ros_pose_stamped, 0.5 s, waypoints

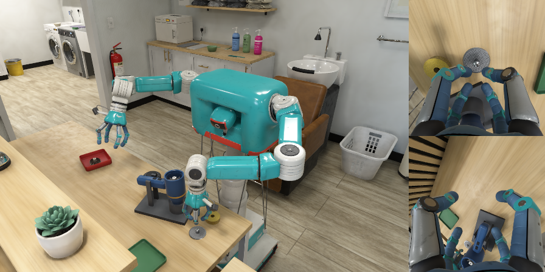R 576 -186 263, 45 7 -89, -88 21 -42, 77, tips 0 -45 123, 46 0 123, 0 46 123, -45 0 123. L 513 206 76, 2 -1 -100, 79 61 1, 25, tips 0 20 123, 19 0 123, 0 -19 123, -20 0 123. Base. Camera 1053 734 819, -65 -59 -48, -67 75 -1
right_pose: {position: {x: 0.5762, y: -0.1858, z: 0.2631}, orientation: {x: -0.616, y: 0.753, z: -0.116, w: 0.201}}
right_gripper: {position: 0.0774}
right_thumb: {thumb_x: 0.0000, thumb_y: -0.0452, thumb_z: 0.1233}
right_index: {index_x: 0.0460, index_y: 0.0000, index_z: 0.1234}
right_middle: {middle_x: 0.0000, middle_y: 0.0456, middle_z: 0.1232}
right_ring: {ring_x: -0.0454, ring_y: 0.0000, ring_z: 0.1232}
left_pose: {position: {x: 0.5128, y: 0.2060, z: 0.0759}, orientation: {x: 0.443, y: 0.896, z: -0.002, w: 0.011}}
left_gripper: {position: 0.0255}
left_thumb: {thumb_x: 0.0000, thumb_y: 0.0195, thumb_z: 0.1233}
left_index: {index_x: 0.0195, index_y: 0.0000, index_z: 0.1231}
left_middle: {middle_x: 0.0000, middle_y: -0.0194, middle_z: 0.1231}
left_ring: {ring_x: -0.0196, ring_y: 0.0000, ring_z: 0.1233}
base: {forward: 0.0000, left: 0.0000, turn_left: 0.000}

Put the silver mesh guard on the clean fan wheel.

right_pose: {position: {x: 0.5762, y: -0.1859, z: 0.2631}, orientation: {x: -0.616, y: 0.753, z: -0.116, w: 0.201}}
right_thumb: {thumb_x: 0.0000, thumb_y: -0.0451, thumb_z: 0.1226}
right_index: {index_x: 0.0466, index_y: 0.0000, index_z: 0.1236}
right_middle: {middle_x: 0.0000, middle_y: 0.0461, middle_z: 0.1228}
right_ring: {ring_x: -0.0460, ring_y: 0.0000, ring_z: 0.1227}
left_pose: {position: {x: 0.5145, y: 0.2072, z: 0.0170}, orientation: {x: 0.443, y: 0.897, z: -0.006, w: 0.001}}
left_gripper: {position: 0.0254}
left_thumb: {thumb_x: 0.0000, thumb_y: 0.0196, thumb_z: 0.1233}
left_index: {index_x: 0.0196, index_y: 0.0000, index_z: 0.1230}
left_middle: {middle_x: 0.0000, middle_y: -0.0195, middle_z: 0.1231}
left_ring: {ring_x: -0.0197, ring_y: 0.0000, ring_z: 0.1232}
